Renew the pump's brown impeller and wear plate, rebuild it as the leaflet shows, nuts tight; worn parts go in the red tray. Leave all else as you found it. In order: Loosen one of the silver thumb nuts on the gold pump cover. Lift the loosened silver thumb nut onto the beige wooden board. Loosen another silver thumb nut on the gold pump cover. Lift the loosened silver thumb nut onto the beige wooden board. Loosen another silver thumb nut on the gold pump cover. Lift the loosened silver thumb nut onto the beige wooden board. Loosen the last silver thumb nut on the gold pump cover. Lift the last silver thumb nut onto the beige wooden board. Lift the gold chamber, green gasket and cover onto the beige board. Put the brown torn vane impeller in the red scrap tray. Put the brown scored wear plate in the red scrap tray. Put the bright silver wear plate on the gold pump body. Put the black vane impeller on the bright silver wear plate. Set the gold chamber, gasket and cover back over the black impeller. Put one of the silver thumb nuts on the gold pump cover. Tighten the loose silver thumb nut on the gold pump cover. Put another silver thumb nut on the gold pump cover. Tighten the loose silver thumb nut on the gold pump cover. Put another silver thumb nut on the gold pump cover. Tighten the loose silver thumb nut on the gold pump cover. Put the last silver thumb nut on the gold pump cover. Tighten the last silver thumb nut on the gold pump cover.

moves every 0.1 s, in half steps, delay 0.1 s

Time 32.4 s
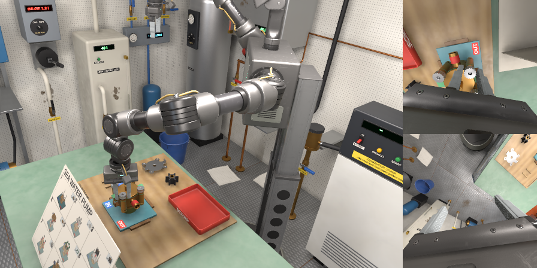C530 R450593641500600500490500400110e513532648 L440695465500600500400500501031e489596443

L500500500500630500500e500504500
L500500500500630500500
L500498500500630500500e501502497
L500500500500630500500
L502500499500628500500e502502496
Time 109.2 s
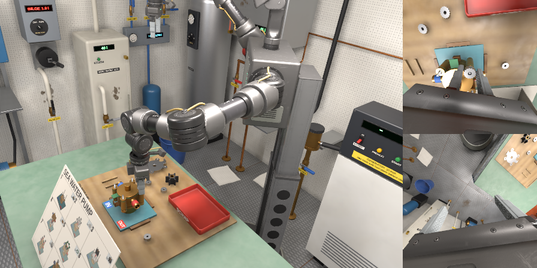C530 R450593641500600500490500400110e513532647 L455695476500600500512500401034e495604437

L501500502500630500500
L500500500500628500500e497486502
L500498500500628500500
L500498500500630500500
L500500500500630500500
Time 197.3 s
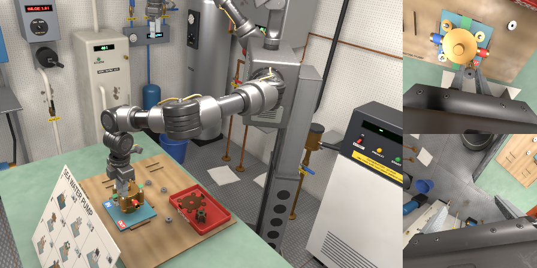C530 R450593641500600500490500400110e513532647 L440690465500600500565500424025e491600441

hold
hold
L503500501
L506504501
L504508502
L503510501
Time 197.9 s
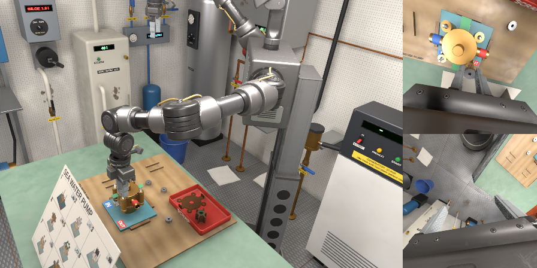C530 R450593641500600500490500400110e513532647 L441691466500600500564500424025e492600441

L500514500
L500516500
L500514500
L500510500500506500500
L500506500500546500500
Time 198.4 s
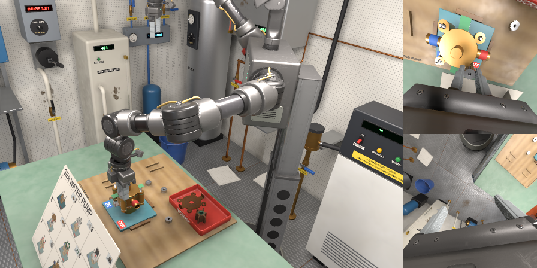C530 R450593641500600500490500400110e513532647 L441695466500600500563500423025e491602441

L500502500500592500500e497484502
L500502500500618500500
L500502500500626500500
L500502500500624500500e498482504
L499502503500624500500
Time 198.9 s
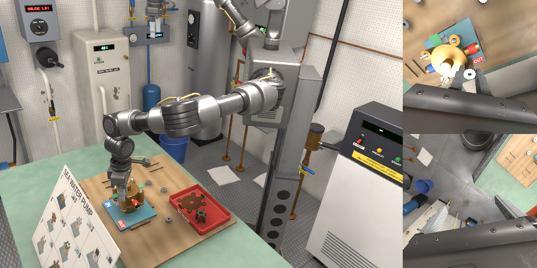C530 R450593641500600500490500400110e513533647 L441695465500600500476500403025e491598442

L499502503500624500500
L499502503500624500500
L499502503500626500500
L500502504500624500500e500504500
L502502503500624500500
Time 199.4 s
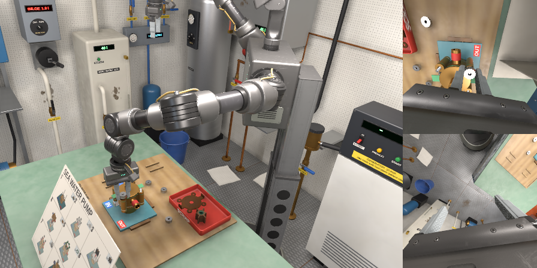C530 R450593641500600500490500400110e513533646 L441695465500600500403500476025e490596443

L502502503500624500500e502506496
L503502505500624500500
L503502505500624500500e498504501
L503502505500626500500
L505502504500626500500e502506496
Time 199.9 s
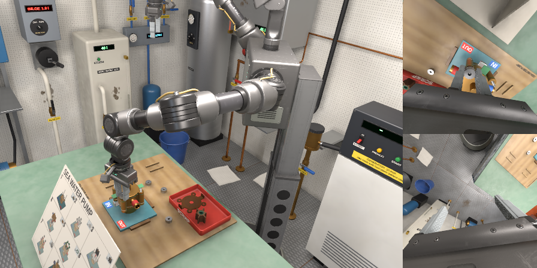C530 R450593641500600500490500400110e513532647 L440695465500600500432500573025e490596443

L505502504500626500500
L505502504500624500500e500502500
L507502503499624498500e500500500
L507502503499624498500
L506502501499626498500e500504500
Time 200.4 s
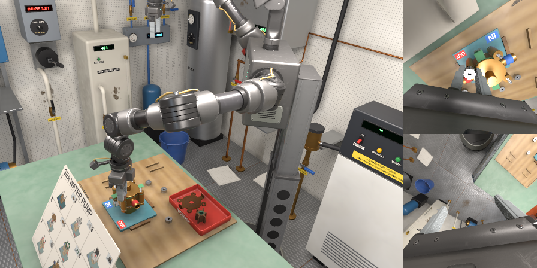C530 R450593641500600500490500400110e513533646 L440695466499600500532500595025e490596443

L506502501499624498500
L506502501499624498500e501506497
L504502500499626498500
L504502500499624498500e501506497
L504502500499624498500
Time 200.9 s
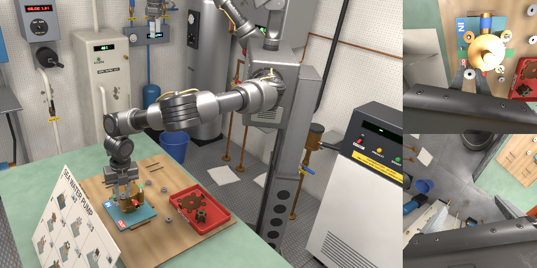C530 R450593641500600500490500400110e513533647 L441695466500600500599500516025e490596443

L503502498499624498500
L503502498500616500500
L502502499500578500500
hold
hold
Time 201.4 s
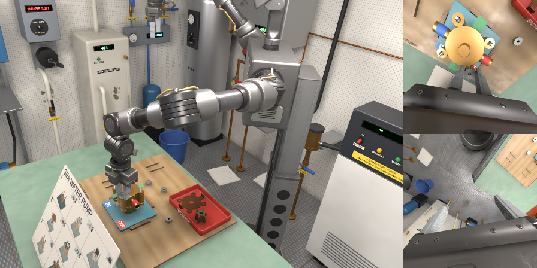C530 R450593641500600500490500400110e513533647 L441695466500600500582500443025e489594444

hold
L502502499500450500510
L502502499499400498505
L502502499499372498500
L500500500500370500500
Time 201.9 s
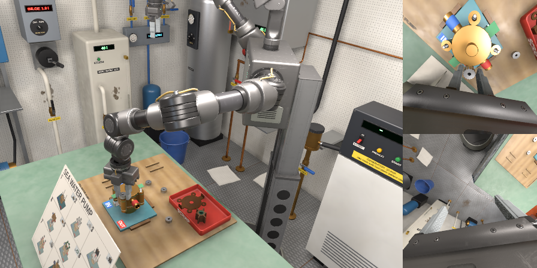C530 R450593641500600500490500400110e513533647 L441695466501600500600499493030e490597443

L500500500500368500500
L500500500500370500500e504514495
L500500500498372501500
L501498502498372501500
L501500502500370500500
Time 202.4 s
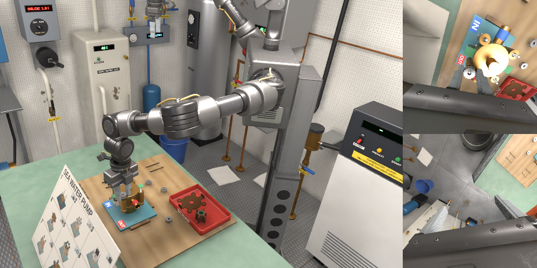C530 R450593641500600500490500400110e513533646 L441695466500600500549500587030e491601441

L500500500500370500500
L502500499500370500500e502508496
L500500500500372500500e501496502
L500498500500372500500
L500500500500370500500e500498500
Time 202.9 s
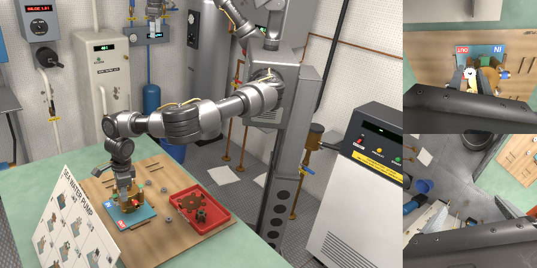C530 R450593641500600500490500400110e513533646 L441695466500600500443500582030e491603441

L500500500500370500500
L501500502500370500500e497498499
L502500499500370500500e500496500
L500498500500370500500
L500500500500370500500e500502500
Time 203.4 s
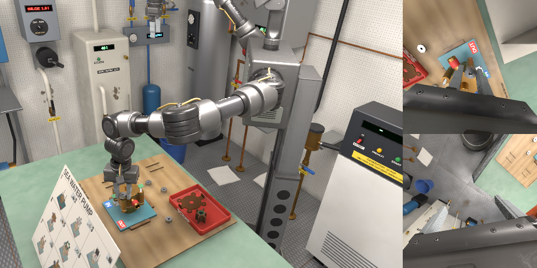C530 R450593641500600500490500400110e513533647 L441695466500600500401500483030e492603441

L501502502500370500500
L498498501500372500500e498492504
L502500499500372500500
L500498500500370500500e499492503
L503502501500386500470
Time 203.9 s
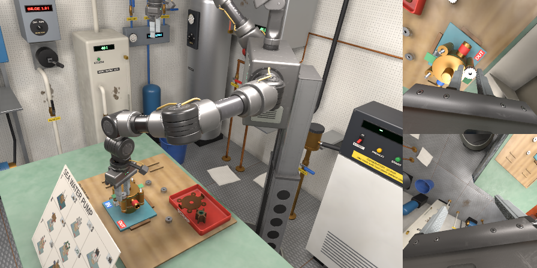C530 R450593641500600500490500400110e513533647 L441695466500600499472499404030e491604441

L498498501500468500500e498492504
L502500499500560500500
L501500502502618499500e497480502
L501500502502632499500
L502500503500634500500
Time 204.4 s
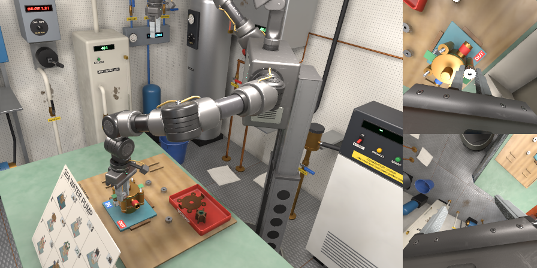C530 R450593641500600500490500400110e513533647 L441695465500600500436500423025e491600442

L502500503500630500500e495480508
L502500503500630500500
L502500503500632500500
L502500503500632500500
L502500503500630500500e498494504
